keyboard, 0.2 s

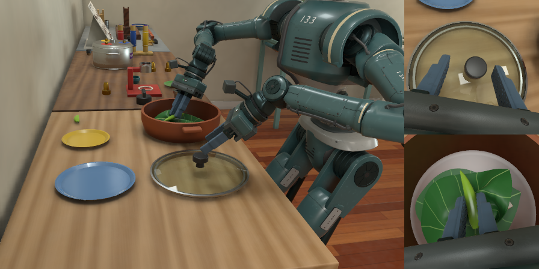R -64 408 1166, -39 85 -35, -66 0 75, 16. L 35 371 853, -71 69 13, 18 0 98, 60. Base. Camera 466, 2 38 93, 100 -5 0

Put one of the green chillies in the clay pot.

R> a1 f7 x6
